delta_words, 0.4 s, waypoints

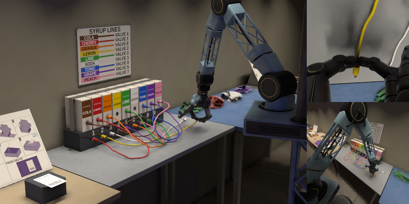R 269 729 2480, -9 97 22, -85 -19 49, 0, tips 0 -14 158, 30 110 169, 0 9 161, -30 109 170. Base. Camera 781, 0 24 97, 100 0 0

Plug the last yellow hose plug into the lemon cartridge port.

R right 52 up 20 near 88 tipaway 3 ccw 7 tipleft 2t500503498i500506496m500493496r500507495 B500500500
